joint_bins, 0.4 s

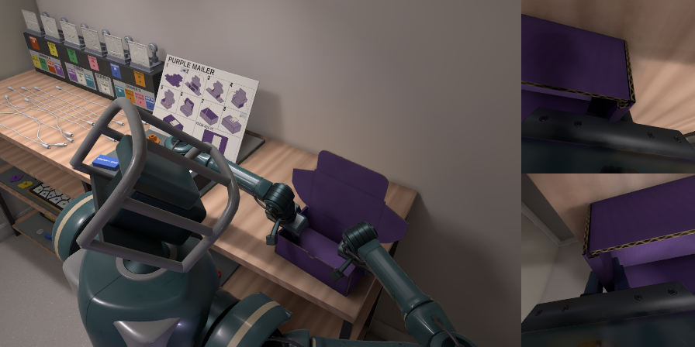R joints 93 58 -95 117 -112 75 -117, 490 -232 895, 43 0 -90, 0 100 0, 17. L joints 92 14 -96 98 -112 83 -94, 486 -9 881, 40 1 -92, 2 100 2, 17. Torso joints 315. Base. Camera -213 -426 1726, 62 48 -61, 62 -78 2

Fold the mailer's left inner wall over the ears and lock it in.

129 129 128 130 128 129 129 39 136 131 135 133 136 135 126 39 128 128 128 128
